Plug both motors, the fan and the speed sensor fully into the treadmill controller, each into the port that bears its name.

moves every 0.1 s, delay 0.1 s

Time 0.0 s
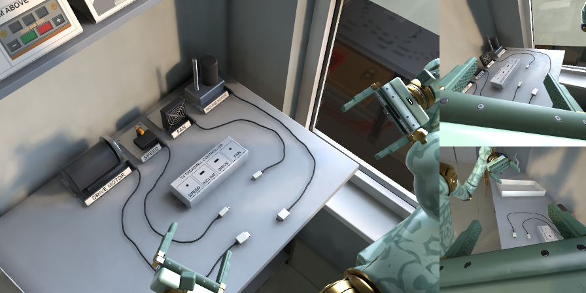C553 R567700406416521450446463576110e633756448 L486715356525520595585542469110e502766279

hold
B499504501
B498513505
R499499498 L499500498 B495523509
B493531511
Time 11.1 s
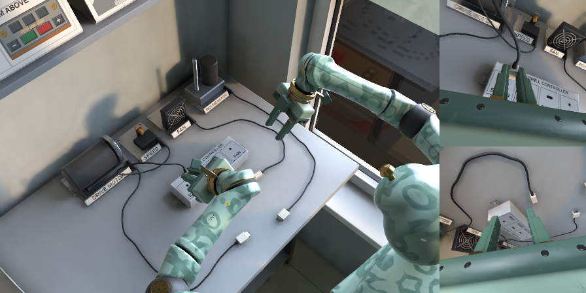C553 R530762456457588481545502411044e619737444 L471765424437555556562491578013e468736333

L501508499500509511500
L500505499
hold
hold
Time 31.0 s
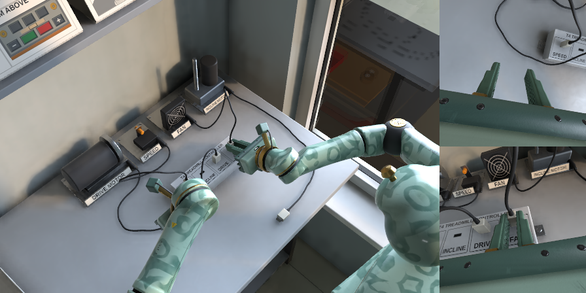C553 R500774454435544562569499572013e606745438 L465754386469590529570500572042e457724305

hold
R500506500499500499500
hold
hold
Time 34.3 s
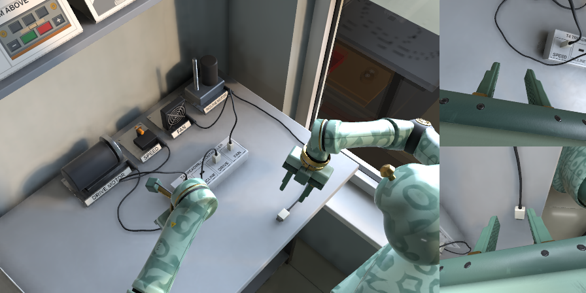C553 R540774412471594480580512441046e622751440 L465754386469591529570500572042e457724305

R499503495487509500500
R499501498494504500500
R500500499498501500500
hold
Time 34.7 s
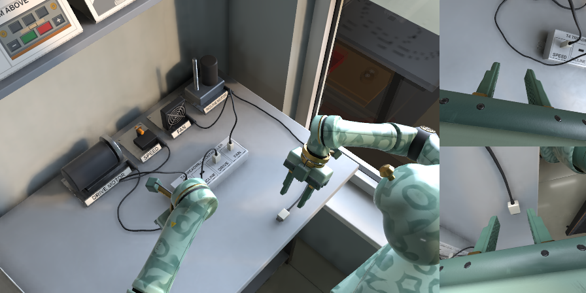C553 R540775410468589467572500431046e624753439 L465754386469590529570500572042e457724305

hold
R495513493
R491524488500500499496
R491524489
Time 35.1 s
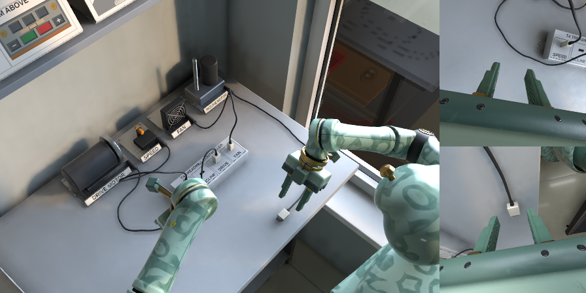C553 R538781408469589467572499431042e622757437 L465754386469591529570500572042e457724305

R494517492501500500494
R497510495
R498505497
R499502499
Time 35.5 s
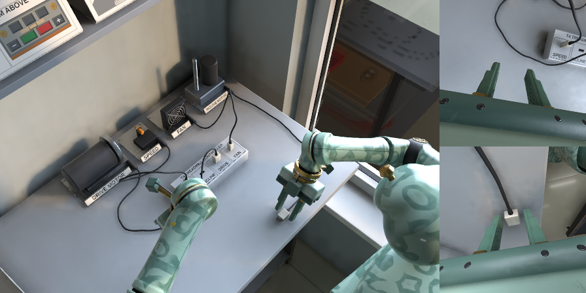C553 R536786405469589468572500431036e621760434 L465754386469591529570500572042e457724305

hold
hold
R501500500500500500496
hold
hold
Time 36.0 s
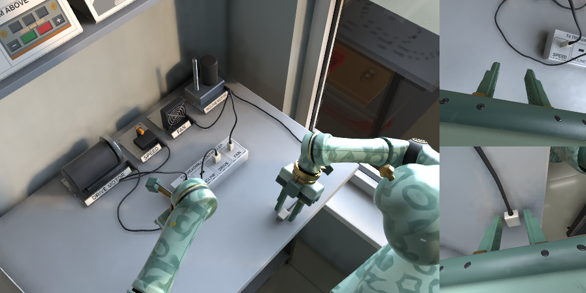C553 R536786405469589468572500431032e621760434 L465754386469591529570500572042e457724305

R500499500500500500468
hold
hold
hold
hold
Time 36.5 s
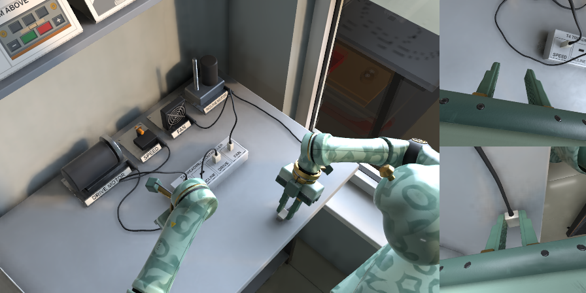C553 R536786405469589468572500431021e621760434 L465754386469591529570500572042e457724305

hold
R499490500503498500500
R495478502508494500500
R485467507516488500500e470472510
R474461513523483500500e457462507
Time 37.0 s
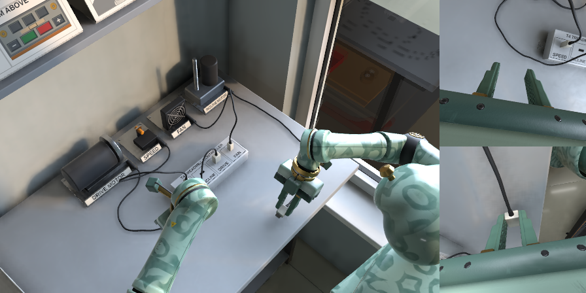C553 R533778407472593476579509439021e614753437 L465754386469590529570500572042e457724305

R463461518527481501500e451459502
R456465522529480501500e450464494
R452473525529480501500e452474486
R450478527529480501500e457483479
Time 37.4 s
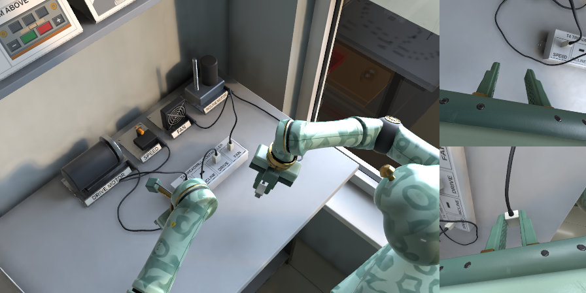C553 R517764415474596504591526468021e598740437 L465755386469591529570500572042e457724305

R450485527529480502500
R452491525530480502500
R457498522530480502500
R463502520530480502500
